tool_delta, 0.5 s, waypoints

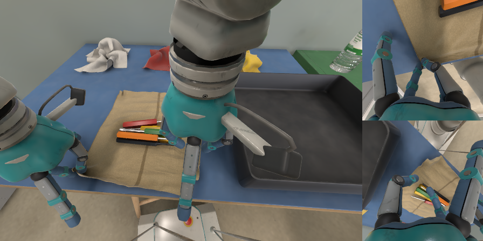R 20 204 109, 0 100 -1, -98 0 18, 26, tips 0 -20 124, 96 0 109, 0 20 123, -96 0 108. L -194 255 86, 0 100 -1, 91 0 42, 0, tips 0 6 126, 76 0 122, 0 -7 128, -84 0 118. Base. Head -9 52. Camera 277, 0 79 62, 100 0 0

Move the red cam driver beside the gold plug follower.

R474503482500500472501t500499499i500500500m500500499r501500501 L499500500500500502501t500480487i500500500m500529482r500500500 B499500500
